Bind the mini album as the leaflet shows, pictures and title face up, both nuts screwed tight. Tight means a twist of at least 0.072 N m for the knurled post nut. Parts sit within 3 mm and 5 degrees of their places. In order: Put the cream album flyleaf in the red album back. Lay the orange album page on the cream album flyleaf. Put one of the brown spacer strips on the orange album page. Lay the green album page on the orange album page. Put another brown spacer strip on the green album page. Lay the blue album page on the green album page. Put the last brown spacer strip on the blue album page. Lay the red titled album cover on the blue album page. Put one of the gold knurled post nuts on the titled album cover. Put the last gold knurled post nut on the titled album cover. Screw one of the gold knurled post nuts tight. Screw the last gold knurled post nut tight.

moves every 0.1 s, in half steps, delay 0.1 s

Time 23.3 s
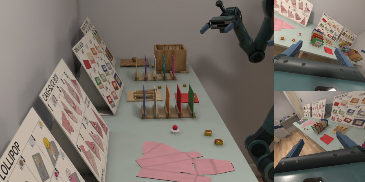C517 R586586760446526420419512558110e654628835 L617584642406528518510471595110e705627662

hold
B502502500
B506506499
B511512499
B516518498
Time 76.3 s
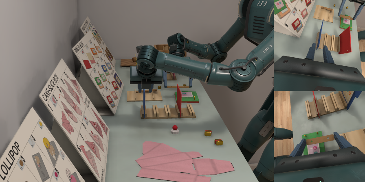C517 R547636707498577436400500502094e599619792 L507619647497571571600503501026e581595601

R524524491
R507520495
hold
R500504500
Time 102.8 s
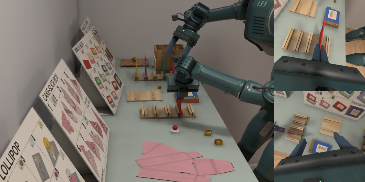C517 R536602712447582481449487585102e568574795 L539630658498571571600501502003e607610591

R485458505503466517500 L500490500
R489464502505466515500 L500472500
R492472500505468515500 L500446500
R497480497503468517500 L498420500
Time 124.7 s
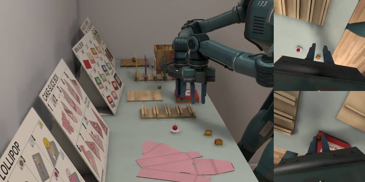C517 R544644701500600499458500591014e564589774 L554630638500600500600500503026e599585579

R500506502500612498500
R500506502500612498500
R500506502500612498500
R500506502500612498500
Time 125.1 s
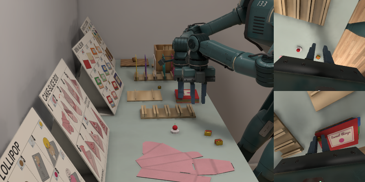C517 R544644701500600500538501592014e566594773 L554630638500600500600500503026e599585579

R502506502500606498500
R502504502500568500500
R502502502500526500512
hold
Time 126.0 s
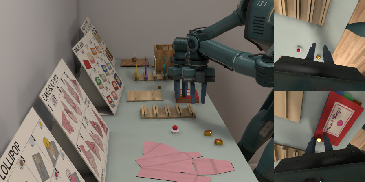C517 R545644702499600500584501554026e568598773 L554630639500600500600500503026e598585579

R497464503500494500504
R488454526500460500500
R479456553500422500500
R471470580500402500500
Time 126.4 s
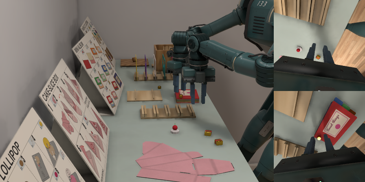C517 R542636707500600500565501576030e567592778 L554630638500600500600500503026e599585579

R466486595500398500500
R462496602502398500500
R462498602500398500500
R462500600500400500500
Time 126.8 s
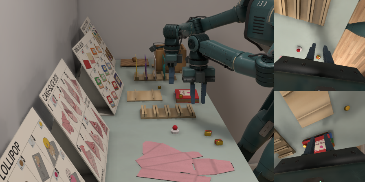C517 R535634728500600500497500600030e570584794 L554630639500600500600500503026e599585579

R462500600500400500500
R463502596500398500500
R467504589500398502500
R477516562500398502500
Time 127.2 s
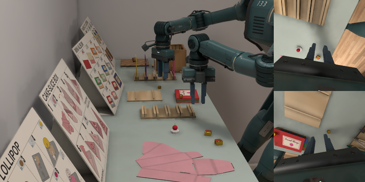C517 R527634748500600499430501572030e576579805 L554630639500600500600500503026e599585579

R487524534502400500500
R495522513502404500500
R499512504500414502500
R500504500500442500500
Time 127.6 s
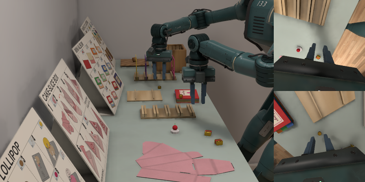C517 R525639753500600500401500510030e578579806 L554630638500600500600500503026e599585579

R500500500500472500500
R500500500500490500500
hold
hold
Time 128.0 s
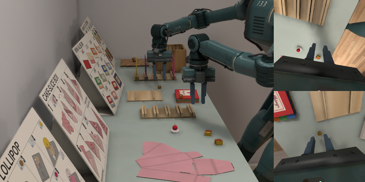C517 R525639753500600500400500497030e578579806 L554630639500600500600500503026e599585579

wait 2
R500514500
R500528500
R500540502
R500542502
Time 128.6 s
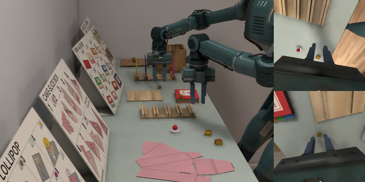C517 R525644753500600500400500498030e578581806 L554630639500600500600500503026e598585579

R500538500
R500530500
R500518500500500502500
R500506500
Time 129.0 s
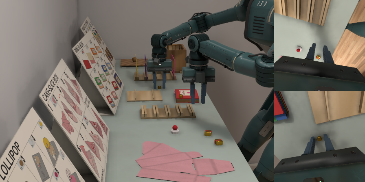C517 R525650753500600500400500497030e578583805 L554630639500600500600500503026e598585579

hold
hold
R500504500500500500479
hold
hold
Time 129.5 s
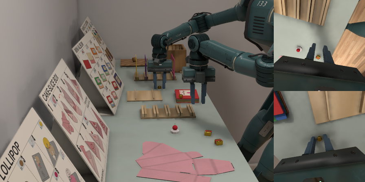C517 R525650753500600500400500497018e578583805 L554630638500600500600500503026e599585579

R498504502
hold
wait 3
R498484502
R500462500500492500500
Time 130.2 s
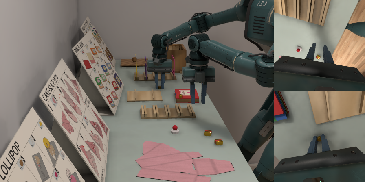C517 R525649753500600500400500497015e578583805 L554630638500600500600500503026e599585579

R504430493500458500500
R512416480500420500500
R529438449500400500500
R548472418500398500500
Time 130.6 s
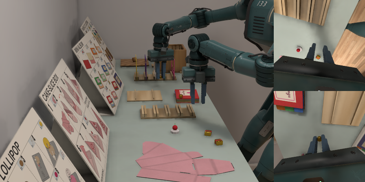C517 R527635750499600500409499459015e577578807 L554630639500600500600500503026e598585579

R556492401502398500500
R558498400500396500500
R558502400500396498500
R558500402500398500500
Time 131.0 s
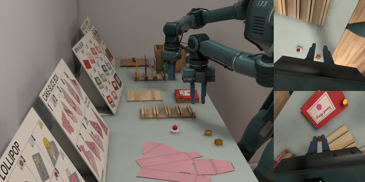C517 R540634727500600500472500404015e570577796 L554630639500600500600500503026e598585579

R558500400500398500500
R560500400500398500500
R557504404500396500500
R551508415500398500500
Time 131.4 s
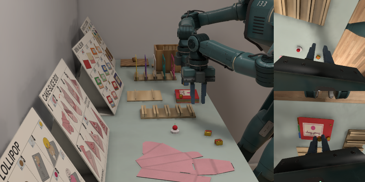C517 R553634706499600500546501411015e562578781 L554630638500600500600500503026e598585579

R532520444500404500500
R516530475498412500500
R504524493498442500500
R500512498500472500500
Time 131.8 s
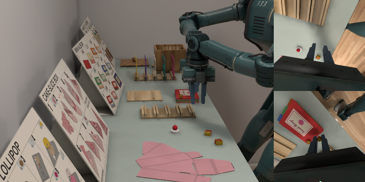C517 R557639699500600500588500453015e560578774 L554630639500600500600500503026e598585579

R500502498500490500500
R500500500
hold
hold
hold
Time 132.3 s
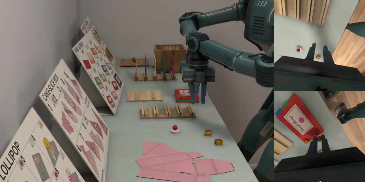C517 R557639699500600500590500457015e560578773 L554630639500600500600500503026e599585579

R503508507
R506514511
R505516513
R505514513
R504510509
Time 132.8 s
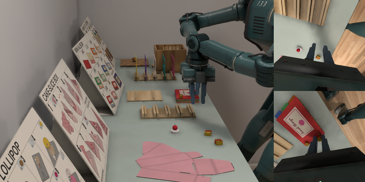C517 R558642701500600500590500457015e561580776 L554630639500600500600500503026e599585579

R502504502
hold
hold
R500502500500504500500
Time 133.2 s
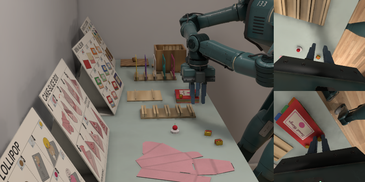C517 R559643702500600500590500457015e561580776 L554630638500600500600500503026e599585579

R498504500500510500500
R498504500500522500500
R500504498500532500500
R502506498500538500500
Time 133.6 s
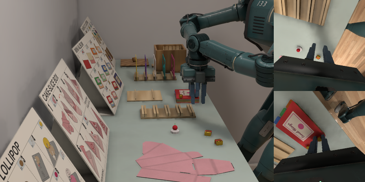C517 R559643701500600500583500444015e562581776 L554630639500600500600500503026e599585579

R500506500500538500500
R500504500500538500500
R500504500500538500500
R500504500500538500500
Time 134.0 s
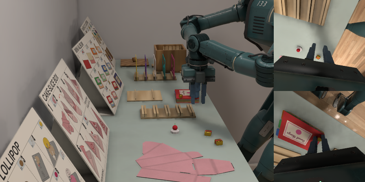C517 R559644701500600500564500423015e562583776 L554630639500600500600500503026e599585579

R500504500500534500500
R500504500500522500500
hold
hold
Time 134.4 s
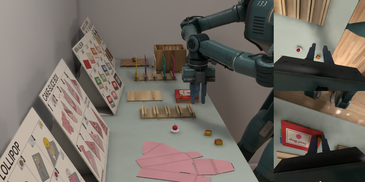C517 R559644701499600500550500413015e563584776 L554630639500600500600500503026e599585579

R500504500500548498500
R502504500500596498500
R500504500500618500500
R500504498500618500500
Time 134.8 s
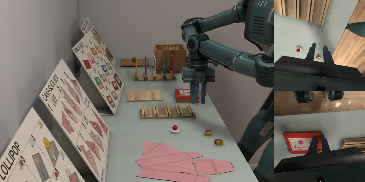C517 R559644701500600500496500400015e564587776 L554630638500600500600500503026e599585579

R500504498500618500500
R500504500498620500500
R500504500498620498500
R500504500500620498500
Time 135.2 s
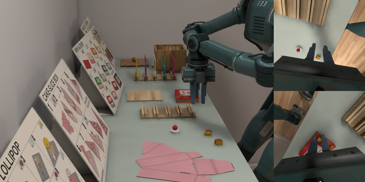C517 R559644701500600500421500438015e566593776 L554630638500600500600500503026e599585579

R500504500500620500500
R500504500500620500500e520538494
R500504500500620498500
R500504500500620498500e513524495
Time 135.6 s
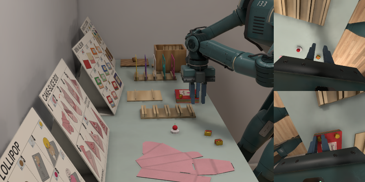C517 R558644701500600500402500521015e570600774 L554630639500600500600500503026e599586579

R500504502500620500500e509514498
R500504502500618500500e502502500
R500504502500618498500
R500504502500618498500e502502500
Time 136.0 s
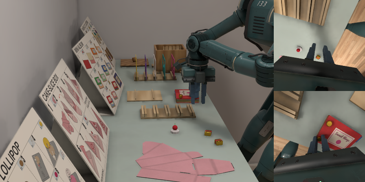C517 R558644701500600500454500589014e571602774 L554630638500600500600500503026e599585579

R500504502500620498500e500500500
R500504502500620498500e500498502
R500504502500620500500e500500502
R500504502500620500500e502502502
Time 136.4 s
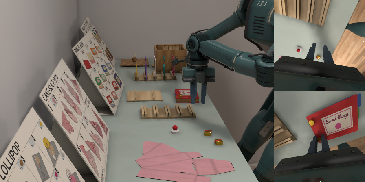C517 R558644701500600500529500596014e571602774 L554630638500600500600500503026e599585579

R502504502500618498500
R502504502500610498500
R502502502500572498500
R500500502500528500512
